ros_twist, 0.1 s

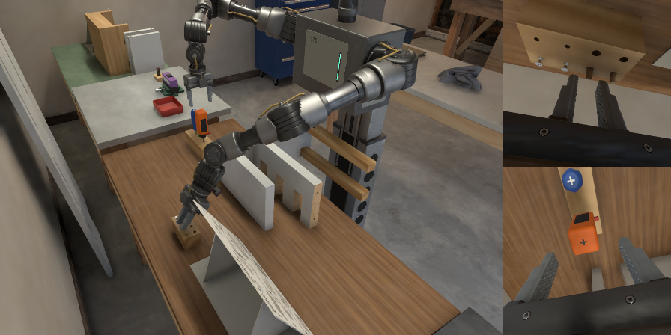R 457 -378 270, 0 0 -100, -100 0 0, 77. L 753 74 85, 57 -1 -82, 2 100 0, 23. Base. Camera 997 930 937, -42 -69 -59, -85 52 -1

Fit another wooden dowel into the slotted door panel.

right_twist: {linear: {x: 0.000, y: 0.000, z: 0.000}, angular: {x: 0.00, y: 0.00, z: 0.00}}
right_gripper: {position: 0.077}
left_twist: {linear: {x: -0.003, y: 0.005, z: -0.031}, angular: {x: 0.00, y: 0.00, z: 0.00}}
left_gripper: {position: 0.023}
cmd_vel: {linear: {x: 0.000, y: 0.000}, angular: {z: 0.00}}
